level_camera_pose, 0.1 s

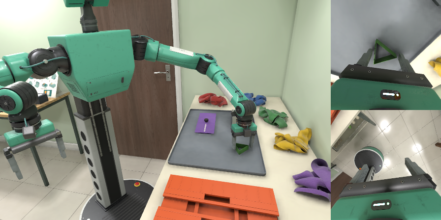R -391 359 498, 0 100 0, -69 0 -73, 110. L 353 610 897, 0 100 -1, 100 0 8, 78. Base. Camera 640, -3 39 92, 100 7 0
R402590375500600500431500427110 L588652474500600499600500508078 B500500500

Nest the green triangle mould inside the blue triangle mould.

L588652474500600499600500508062
